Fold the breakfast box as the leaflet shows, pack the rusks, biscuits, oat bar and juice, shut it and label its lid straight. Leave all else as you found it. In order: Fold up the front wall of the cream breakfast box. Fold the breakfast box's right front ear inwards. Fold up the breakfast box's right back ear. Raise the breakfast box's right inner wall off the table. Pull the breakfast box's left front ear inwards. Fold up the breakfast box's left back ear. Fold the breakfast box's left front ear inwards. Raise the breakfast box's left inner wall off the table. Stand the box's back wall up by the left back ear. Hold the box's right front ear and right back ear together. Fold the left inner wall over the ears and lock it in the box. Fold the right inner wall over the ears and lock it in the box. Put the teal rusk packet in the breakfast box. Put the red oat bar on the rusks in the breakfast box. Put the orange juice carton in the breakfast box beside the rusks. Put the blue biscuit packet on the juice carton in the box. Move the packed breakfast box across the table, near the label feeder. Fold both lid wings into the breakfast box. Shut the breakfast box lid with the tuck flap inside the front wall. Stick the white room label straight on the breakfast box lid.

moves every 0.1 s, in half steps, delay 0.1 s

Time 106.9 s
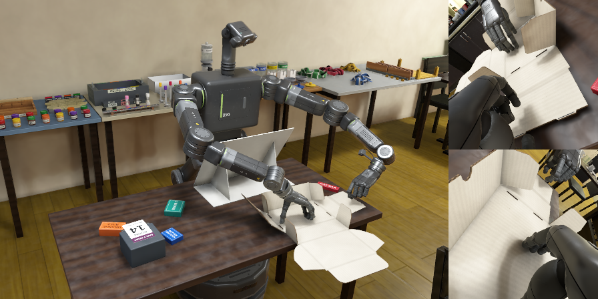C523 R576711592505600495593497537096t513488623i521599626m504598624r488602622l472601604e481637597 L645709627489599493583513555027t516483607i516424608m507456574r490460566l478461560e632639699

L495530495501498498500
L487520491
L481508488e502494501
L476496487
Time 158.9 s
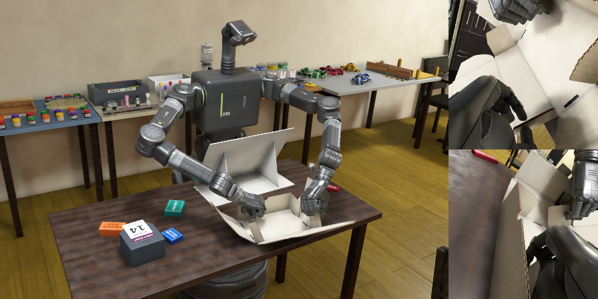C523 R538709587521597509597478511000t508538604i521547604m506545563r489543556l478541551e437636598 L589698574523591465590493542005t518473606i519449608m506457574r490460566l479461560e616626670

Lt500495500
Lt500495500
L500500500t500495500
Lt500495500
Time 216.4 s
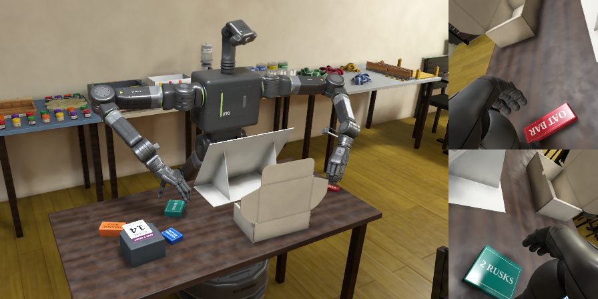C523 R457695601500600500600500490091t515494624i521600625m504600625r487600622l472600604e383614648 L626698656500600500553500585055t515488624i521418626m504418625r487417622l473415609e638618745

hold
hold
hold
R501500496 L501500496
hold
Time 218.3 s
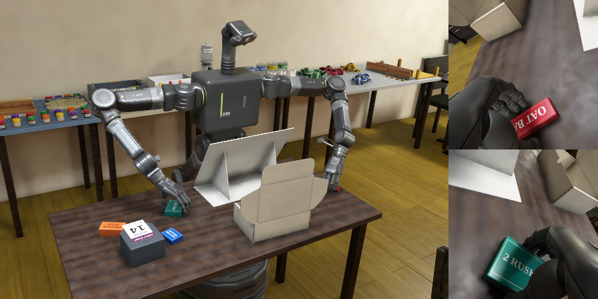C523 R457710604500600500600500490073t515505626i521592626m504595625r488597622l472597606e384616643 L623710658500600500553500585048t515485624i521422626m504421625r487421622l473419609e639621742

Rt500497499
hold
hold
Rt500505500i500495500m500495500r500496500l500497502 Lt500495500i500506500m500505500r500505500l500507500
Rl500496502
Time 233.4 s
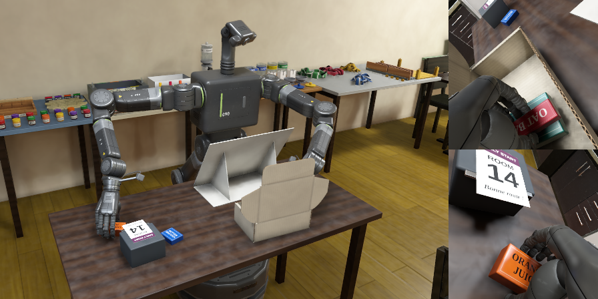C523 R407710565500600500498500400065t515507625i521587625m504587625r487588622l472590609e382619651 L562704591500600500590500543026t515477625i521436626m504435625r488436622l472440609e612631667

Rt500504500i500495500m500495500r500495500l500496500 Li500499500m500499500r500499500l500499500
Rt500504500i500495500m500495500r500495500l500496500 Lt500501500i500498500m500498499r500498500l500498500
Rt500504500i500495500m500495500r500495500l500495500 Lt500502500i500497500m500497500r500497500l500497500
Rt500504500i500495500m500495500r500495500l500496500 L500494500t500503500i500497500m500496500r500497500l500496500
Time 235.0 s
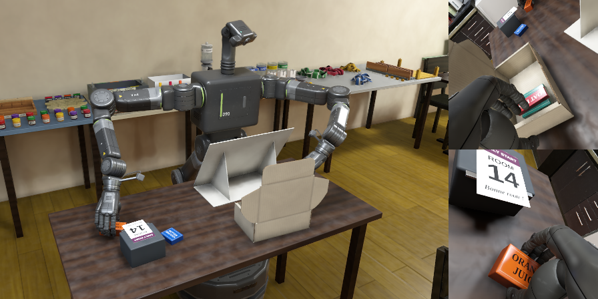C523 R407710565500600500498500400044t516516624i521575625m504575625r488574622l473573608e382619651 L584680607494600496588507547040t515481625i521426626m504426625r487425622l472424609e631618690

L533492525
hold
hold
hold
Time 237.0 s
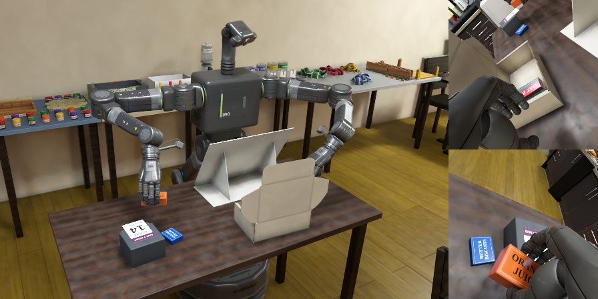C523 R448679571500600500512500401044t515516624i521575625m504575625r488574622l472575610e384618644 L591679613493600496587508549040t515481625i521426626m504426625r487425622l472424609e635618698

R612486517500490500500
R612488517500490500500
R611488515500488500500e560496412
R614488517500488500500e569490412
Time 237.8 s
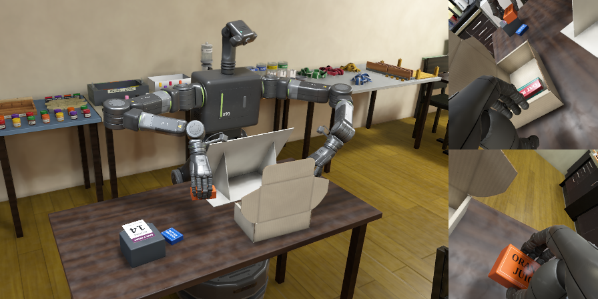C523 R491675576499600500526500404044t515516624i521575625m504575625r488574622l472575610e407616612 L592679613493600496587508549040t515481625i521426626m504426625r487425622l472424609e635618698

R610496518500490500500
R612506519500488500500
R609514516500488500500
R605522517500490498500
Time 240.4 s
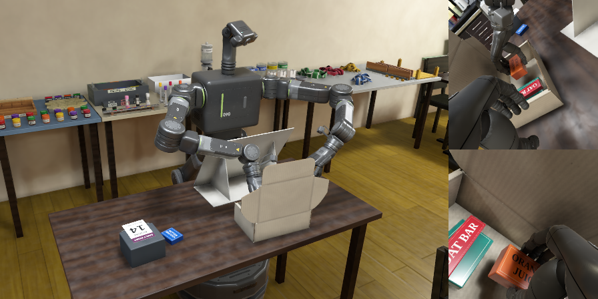C523 R542700581500600500542500409044t515516624i521575625m504575625r488574622l472575610e456628593 L592679613493600496587508549040t515481625i521426626m504426625r487425622l472424609e635618698

R498542500 L499498502
R498528500
R499520502
R499512502
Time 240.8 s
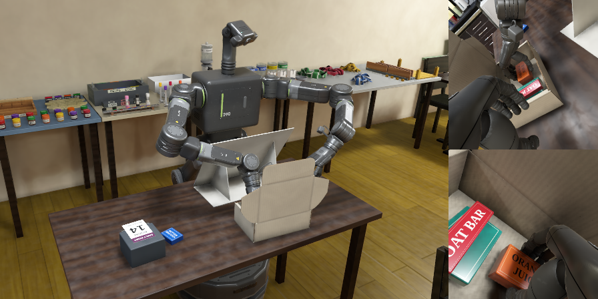C523 R542709581500600500542500409044t515516624i521575625m504575625r488574622l472575610e457633594 L592679613493600496587508549040t515481625i521426626m504426625r487425622l472424609e635618698

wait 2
R499500502t500506499m500499500r499499500
Rt500502500i500499500r499500500
Rt500499500i500501500m500501500r500501500
Rt500499500i500502500r501502500l500502500
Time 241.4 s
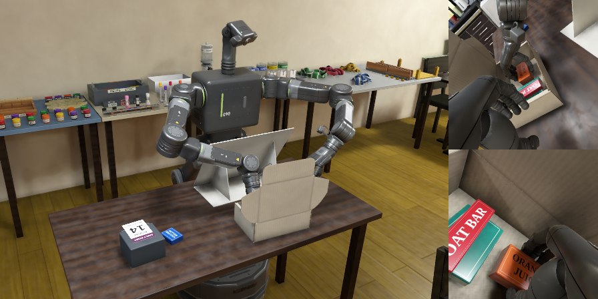C523 R542709581500600500542500409045t515515624i521575625m504575625r487575622l472575610e457634594 L592679613493600496587508549040t515481625i521426626m504426625r487425622l472424609e635618698

R499498502t500498500i500502500m500502500r501502500l500503500
R498494500t500498500i500503500m500503500r500503500l500503500
R498474500t500496500i500506500m500506500r500506500l500506500
R498452500t500498500i500505500r500506500l500506500
R500426502l500505500e494458493
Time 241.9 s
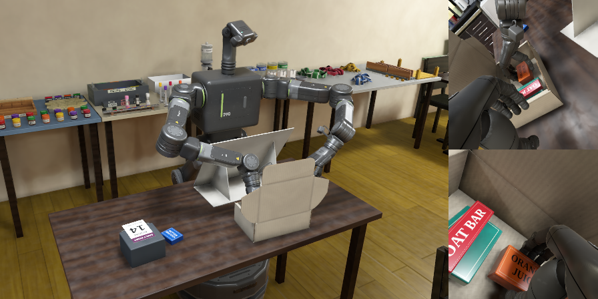C523 R542707581500600500542500409054t515511624i521580625m504580625r488580622l472581610e457633594 L592679613493600496587508549040t515481625i521426626m504426625r487425622l472424609e635618698

R499410502e494448493
R497402505e490446494
R493404512e487452497
R489422521e489460499
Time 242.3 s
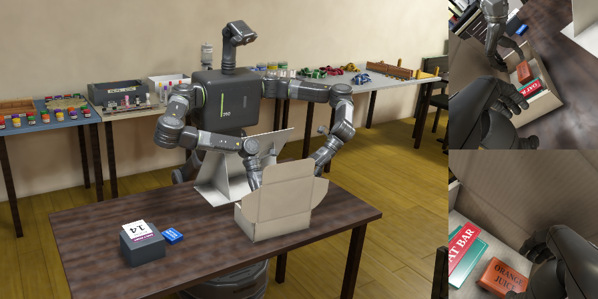C523 R542690581500600500542500409056t515511624i521582625m504582625r488583622l472585610e455624592 L592679613493600496587508549040t515481625i521426626m504426625r487425622l472424609e635618698

R487442528
R489472521
hold
R499498502
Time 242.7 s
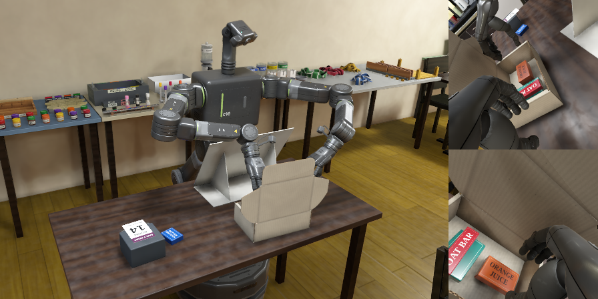C523 R540680586500600500542500409056t515511624i521582625m504582625r488583622l472585610e452618592 L592679613493600496587508549040t515481625i521426626m504426625r487425622l472424609e635618698

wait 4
R500496502
hold
hold
hold
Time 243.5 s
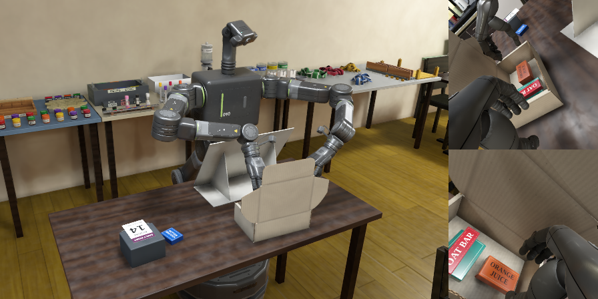C523 R540680586500600500542500409056t515511624i521582625m504582625r488583622l472585610e453618592 L592679613493600496587508549040t515481625i521426626m504426625r487425622l472424609e635618698

R475502492500496500500t500495500i500505500m500505500r500505500l500505499
R449506484500494500500t500490500i500511500m500511500r500511500l500510498
R419512475500490500500t500485500i500515500m500515500r500515500l500513496
R406514470500488500500t500488500i500512500m500512500r500512500l500510496
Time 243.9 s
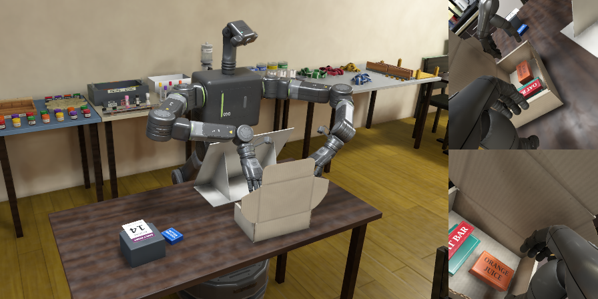C523 R534681583500600500544500410071t515504624i521590626m504590625r488591622l472592608e447619593 L592679613493600496587509549040t515481625i521426626m504426625r487425622l472424609e635618698

R398516466500488500500e391498534
R398516466500488500500e397494541
R401514467500488500500
R399516468500488500500
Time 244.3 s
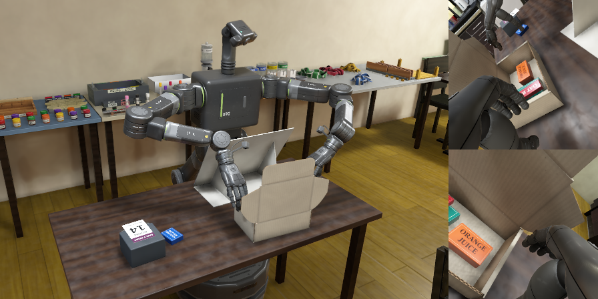C523 R515684577500600500552500414090t515494624i521599626m504599625r488600622l472598606e427619599 L592679613493600496587508549040t515481625i521426626m504426625r487425622l472424609e635618698

R399514468500488500500
R398516466500488500500
R400514465500488500500
R401514467500486500500
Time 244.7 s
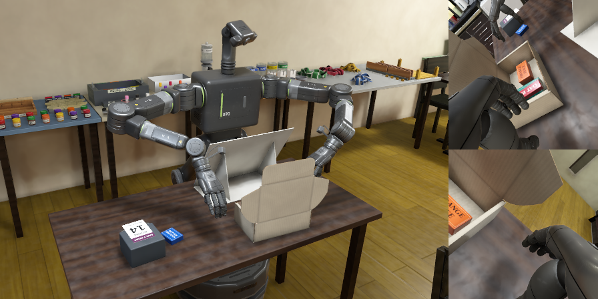C523 R495688570500600500559500419090t515494624i521599626m504599625r488600622l472598606e409619610 L592679613493600496587508549040t515481625i521426626m504426625r487425622l472424609e635618698

R401514467500486500500
R401514467500488500500
R401514467500488500500
R403514469498488500500
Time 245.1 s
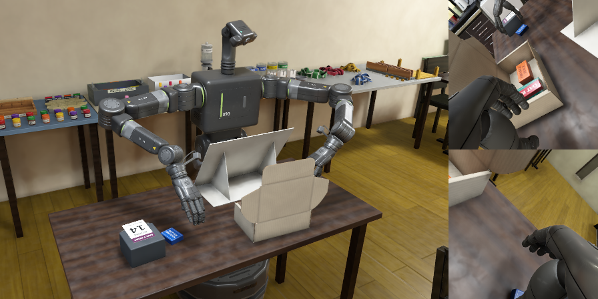C523 R475691563500600500565500424090t515494624i521599626m504599625r488600622l472598606e398619621 L592679613493600496587508549040t515481625i521426626m504426625r487425622l472424609e635618698

R415512472498488500500
R432508478498490500500
R462504487
hold
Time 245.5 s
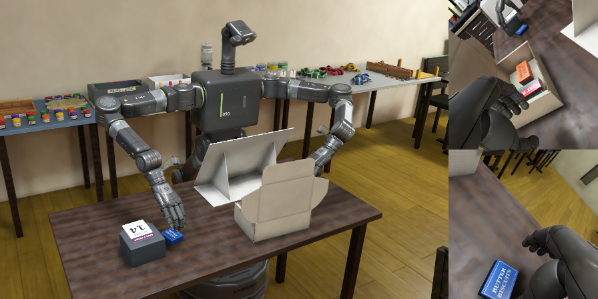C523 R460694558501600500571499429090t515494624i521599626m504599625r488600622l472598606e393619628 L591679613493600496587508549040t515481625i521426626m504426625r487425622l472424609e635618698

R500498502
hold
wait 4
R503496503
hold
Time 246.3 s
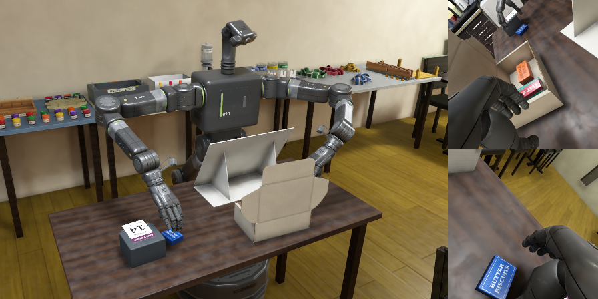C523 R459694557500600500571500429090t515494624i521599626m504599625r488600622l472598606e392619628 L592679613493600496587508549040t515481625i521426626m504426625r487425622l472424609e635618698

hold
hold
R504518507t500501500r500497500l500499501
R507540513t500511502i500495501m500497500
R508556515t500502500i500498500m500498500r500499500
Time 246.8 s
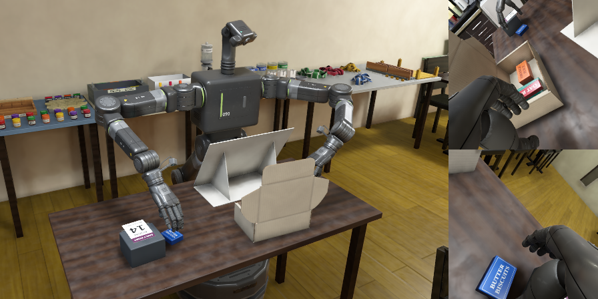C523 R459695558500600499571499429090t515495624i521599626m504599625r488599622l472598606e392619628 L592679613493600496587508549040t515481625i521426626m504426625r487425622l472424609e635618698

R504556509t500507501i500497500m500498500r500499500
R501554506t501518500i499491501m500495500
R501546504t500499500i500501500m500499500
R501528504t500492499i500502499
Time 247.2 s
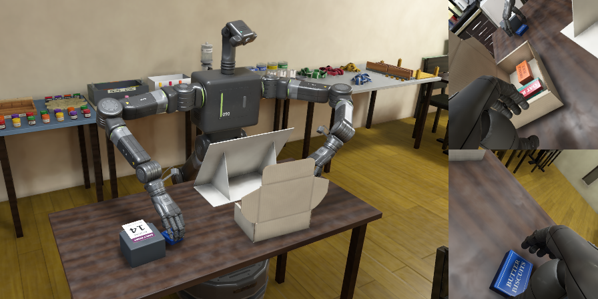C523 R460706559500600500571500429074t515505626i521594626m504596625r488597622l472597606e395621625 L592679613493600496587508549040t515481625i521426626m504426625r487425622l472424609e635618698

hold
R500498502t500495499
hold
hold
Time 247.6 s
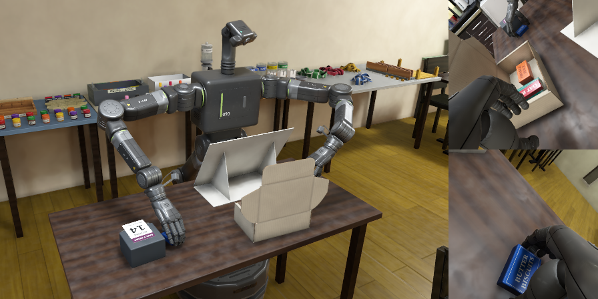C523 R460710559500600500571500429083t515498625i521596625m504596625r488597622l472597606e396621623 L592679613493600496587508549040t515481625i521426626m504426625r487425622l472424609e635618698

Rt500504500i500494500m500495500r500496500l500499501
hold
Rt500504500i500494500m500495500r500496500l500497501
Rt500503500i500494500m500495500r500496500l500495502
Rt500503500i500494500m500495500r500496500l500494502
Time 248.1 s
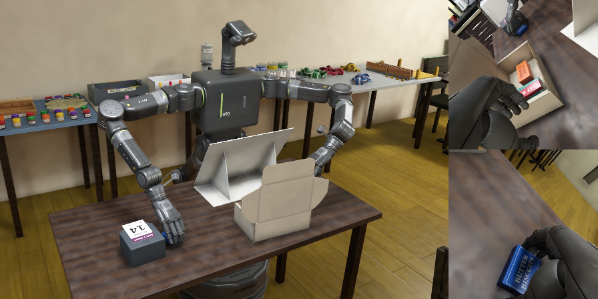C523 R460710559500600500571500429073t515502625i521590625m504591625r488593622l473594607e396621623 L592679613493600496587508549040t515481625i521426626m504426625r487425622l472424609e635618698

Rt500503500i500494500m500495500r500496500l500494501
Rt500503500i500495500m500495500r500496500l500497500
Rt500503500i500495500m500495500r500496500l499500499
Rt500498500i500500501m500495500r500495500l499503498
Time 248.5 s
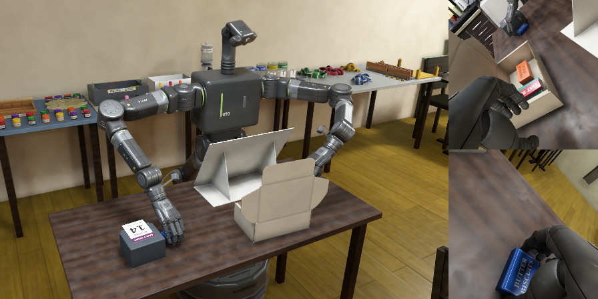C523 R460710559500600500571500429064t515505625i521583625m504585625r488588622l474583611e396621623 L592679613493600496587508549040t515481625i521426626m504426625r487425622l472424609e635618698

Rt500500499i500499500m501500500r500495500l499502498
Rt500506500i500498500r500493500l499497498
Rt500510500i500496499m500500499
Rt500508501m499498500r500499500
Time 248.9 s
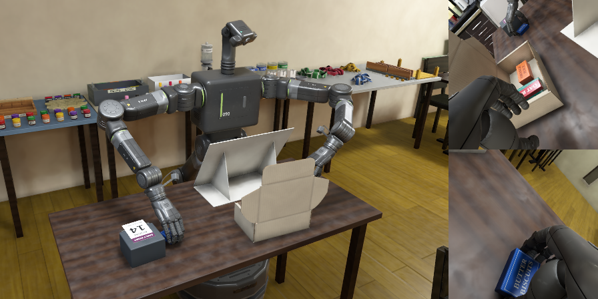C523 R460710559500600500571500429064t515504624i521582626m505583625r488582622l473582610e396621623 L592679613493600496587508549040t515481625i521426626m504426625r487425622l472424609e635618698

Rt499509500i500495500m499497500l500498500
hold
hold
hold
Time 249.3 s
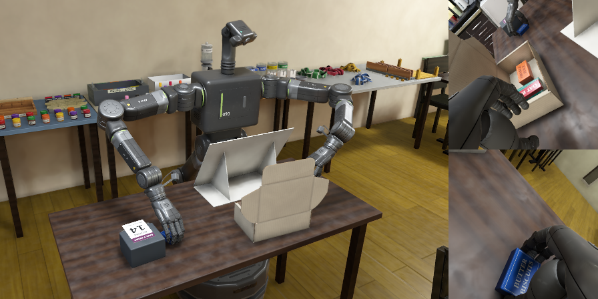C523 R460710559500600500571500429061t515505624i521582625m504582625r488582622l473578609e396621623 L592679613493600496587508549040t515481625i521426626m504426625r487425622l472424609e635618698

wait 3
R500472502
R502446501
R507422502500498500500
R516418506500494502500
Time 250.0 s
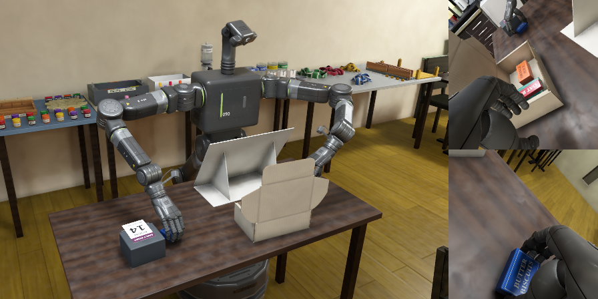C523 R460706559500600500571499429061t515505624i521581626m504582625r488582622l473578609e395620625 L592679613493600496587508549040t515481625i521426626m504426625r487425622l472424609e635618698

R536414513500486500500
R559418520500476500500
R577426526500468500500
R587434527500462500500e526488464 Le500500502
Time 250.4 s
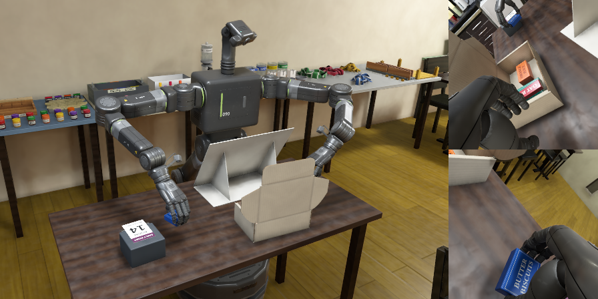C523 R467690561500600500577500436061t515505624i521581626m504582625r488582622l473578609e393619627 L592679613493600496587508549040t515481625i521426626m504426625r487425622l472424609e635618698

R596446529500460500500
R597458531500458500500
R600472535502458501500
R597478531502458500500
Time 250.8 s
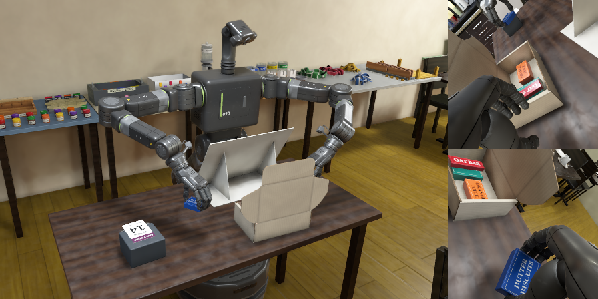C523 R484680567500600499591500458061t515505624i521581626m504582625r488582622l473578609e399617619 L592679613493600496587508549040t515481625i521426626m504426625r487425622l472424609e635618698

R597482531500460500500e560490445
R597484531500460498500e569488445
R597484531500460500500
R597484533500458500500
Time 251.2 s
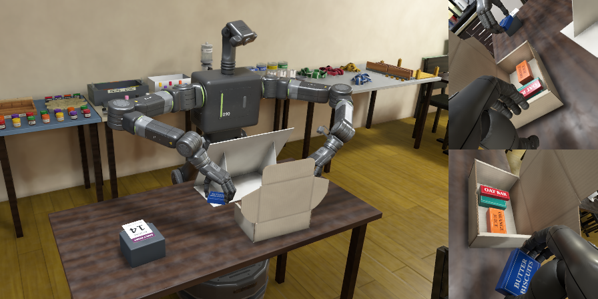C523 R503676572499600500599501485061t515505624i521581626m504582625r488582622l473578609e411615608 L592679613493600496587508549040t515481625i521426626m504426625r487425622l472424609e635618698

R597492533500458500500
R595504532500458498500
R597522531500458498500e595516459
R592534530500460500500e597520467
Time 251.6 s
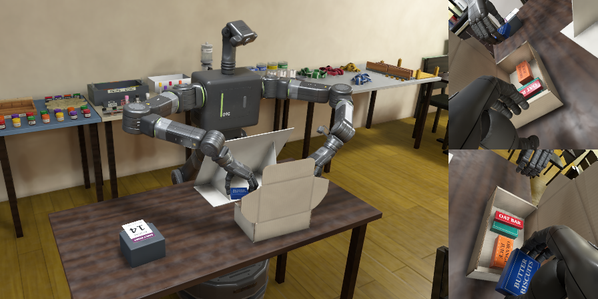C523 R523675578499600500599501514061t515505624i521581626m504582625r488582622l473578609e427616599 L592679613493600496587508549040t515481625i521426626m504426625r487425622l472424609e635618698

R581536527500466500500e591522475
R568530522500472498500
R536520513500484498500
hold
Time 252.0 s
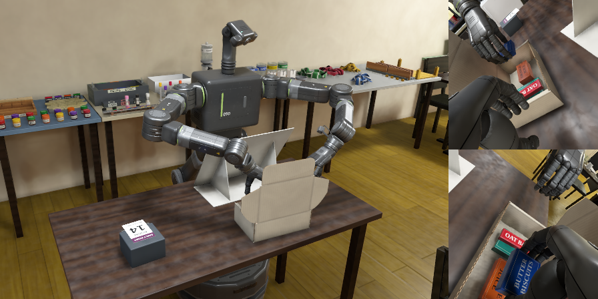C523 R539682583500600500593500538061t515505624i521581626m504582625r488582622l473578609e445620593 L592679613493600496587508549040t515481625i521426626m504426625r487425622l472424609e635618698

R499498502
hold
hold
hold
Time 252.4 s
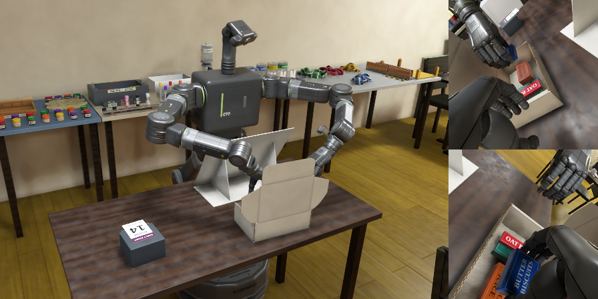C523 R541683584500600500592500540061t515505624i521581626m504582625r488582622l473578609e447621593 L592679613493600496587508549040t515481625i521426626m504426625r487425622l472424609e635618698

hold
R498498499
hold
hold
R499498502
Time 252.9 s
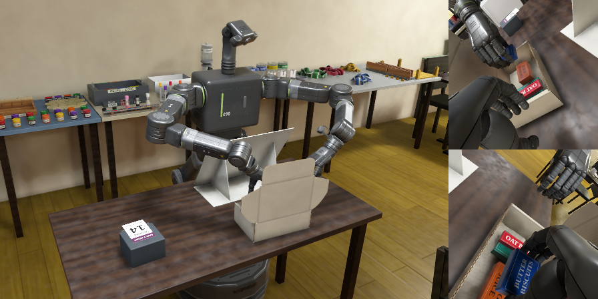C523 R541683584500600500592500540061t515505624i521581626m504582625r488582622l473578609e447621593 L592679613493600496587508549040t515481625i521426626m504426625r487425622l472424609e635618698

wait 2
R500518494
R503540487
R501560489
R501566496
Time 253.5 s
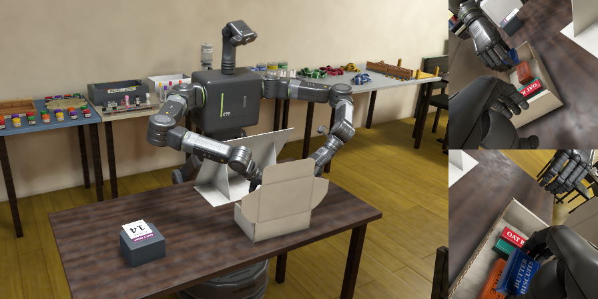C523 R541689582500600500592500540061t515506624i521581626m504582625r488582622l473578609e448623593 L592679613493600496587508549040t515481625i521426626m504426625r487425622l472424609e635618698

R498556500e513524501
R498538500498500500500
R499524502
R499520502
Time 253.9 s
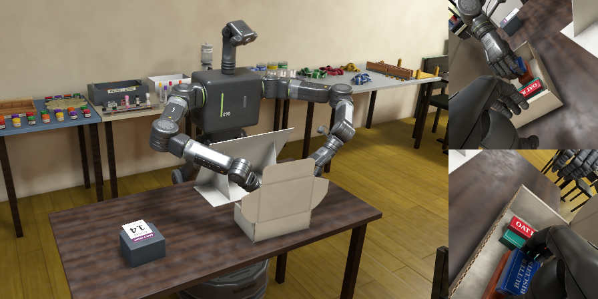C523 R541699582500600500592500540061t515505624i521581626m504582625r488582622l473578609e450628593 L592679613493600496587508549040t515481625i521426626m504426625r487425622l472424609e635618698

R499512502
R498504500
hold
hold
hold
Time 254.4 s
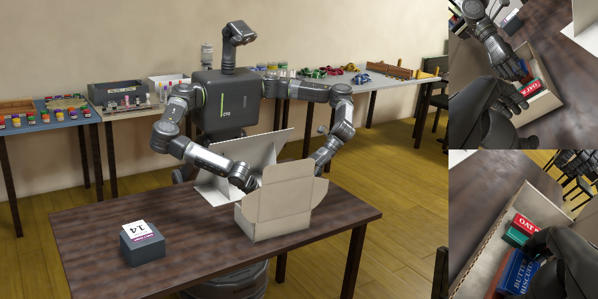C523 R541701582500600500592500540061t515505624i521581626m504582625r488582622l473578609e451630594 L592679613493600496587508549040t515481625i521426626m504426625r487425622l472424609e635618698

R500500502
R500502502
hold
R498498500
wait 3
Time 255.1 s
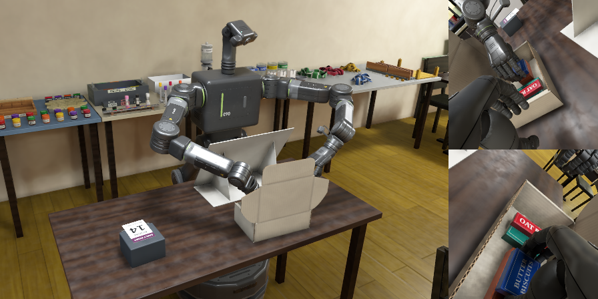C523 R541702582500600500592500540061t515505624i521581626m504582625r488582622l473578609e451630594 L592679613493600496587508549040t515481625i521426626m504426625r487425622l472424609e635618698

R499500502
R499502502
hold
R498502500
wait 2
R499500502t499506500i499497499m501498499
R499498502t500502500i500499500m500499500r500499500
Rt500499500i500501500m500501500r500501500l500501500
Rt500499500i500502500m500502500r500502500l500502500
Rt500498500i500502500m500502500r500503500l500503500
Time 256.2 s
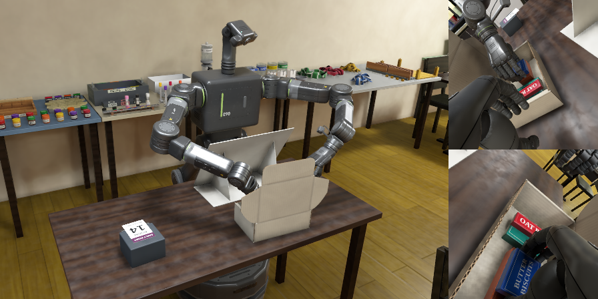C523 R541702582500600500592500540064t515504624i521583625m504583625r488583622l473579609e451630594 L592679613493600496587508549040t515481625i521426626m504426625r487425622l472424609e635618698

R498494500t500498500i500502500m500503500r500503500l500503500
R500474500t500495500i500507500m500507500r500507500l500507500
R500448500t500498500i500507500m500507500r500507500l500508500
R494424500t500501500l500508499
R483414498501500498500e473458499
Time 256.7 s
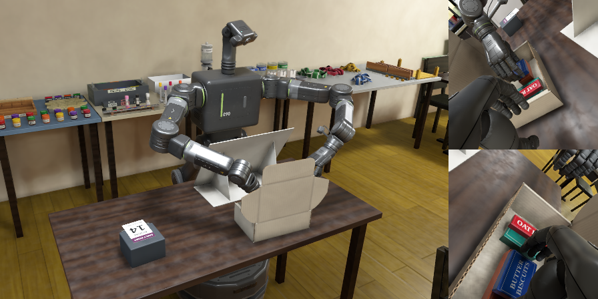C523 R541698582500600500592500540074t515500624i521589625m504590625r488590622l472587609e450628593 L592679613493600496587508549040t515481625i521426626m504426625r487425622l472424609e635618698

R454428489502502493500l500504499e450468505
R425452480506504490500
R402472473507504486500
R402478473507504486500
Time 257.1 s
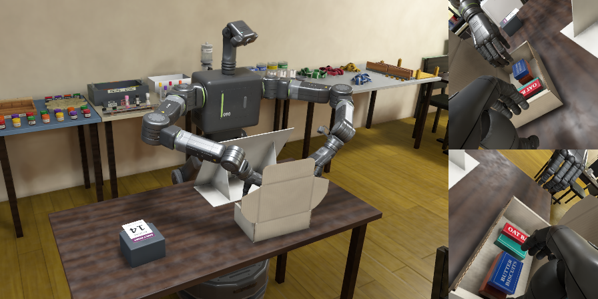C523 R534685580503600501592497539074t515502624i521591625m504591625r488592622l472593608e440623595 L592679613493600496587509549040t515481625i521426626m504426625r487425622l472424609e635618698

R416484478505502488500
R434486484504502491500
R463490491
hold
